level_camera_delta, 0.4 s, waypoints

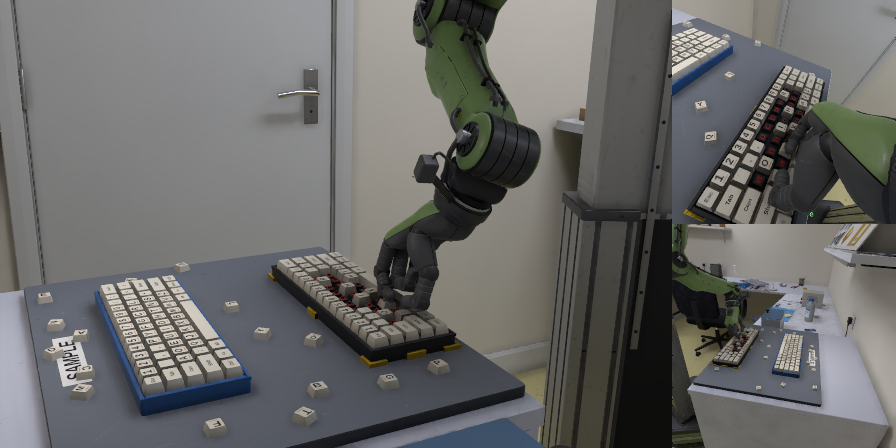R 74 328 786, -19 95 -25, -43 14 89, 12, tips 17 27 106, 18 65 107, 7 43 74, -10 41 66. Base. Camera 364, 0 28 96, 100 -1 0

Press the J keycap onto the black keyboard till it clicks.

R498500497498499500505t500500500i497509506m500500500r500500500 B500500500
